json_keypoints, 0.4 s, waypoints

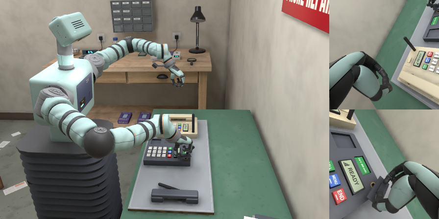R 539 -144 67, -1 3 -100, 91 42 0, 12, tips 14 21 91, 14 55 92, 5 38 53. L 496 253 214, 0 0 -100, -91 42 0, 0, tips 15 -33 90, 16 -43 91, 6 -37 57. Base. Camera 577 -1141 756, -10 90 -43, 99 10 -3
{"right": {"points": [540.8, -147.2, 186.5, 524.6, -150.5, 66.5, 553.9, -136.8, 66.6], "thumb": [14.4, 21.5, 91.2], "index": [14.4, 55.2, 92.1], "middle": [5.1, 37.7, 52.9]}, "left": {"points": [495.7, 253.1, 333.8, 486.7, 257.2, 213.8, 504.8, 248.7, 213.8], "thumb": [14.7, -33.2, 89.5], "index": [16.1, -42.6, 90.7], "middle": [5.6, -36.8, 56.7]}, "base": [0.0, 0.0, 0.000]}

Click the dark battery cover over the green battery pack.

{"right": {"points": [549.0, -116.5, 186.3, 537.7, -121.6, 66.5, 547.5, -104.2, 66.5], "thumb": [14.4, 27.6, 88.7], "index": [15.7, 47.3, 88.8], "middle": [5.1, 37.7, 52.8]}, "left": {"points": [495.8, 253.2, 333.8, 486.7, 257.3, 213.8, 504.9, 248.8, 213.8], "thumb": [14.4, -34.6, 88.9], "index": [17.0, -41.0, 90.0], "middle": [5.5, -36.8, 56.8]}, "base": [0.2, 0.1, 0.000]}
